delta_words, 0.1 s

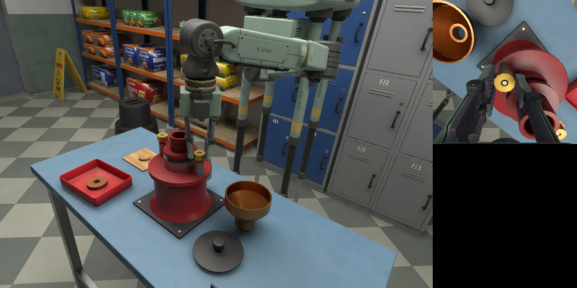R -25 314 555, 0 100 0, -99 0 -13, 26. Camera 512, 2 47 88, 100 -5 0

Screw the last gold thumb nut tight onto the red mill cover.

R right 0 cw 29 close 26
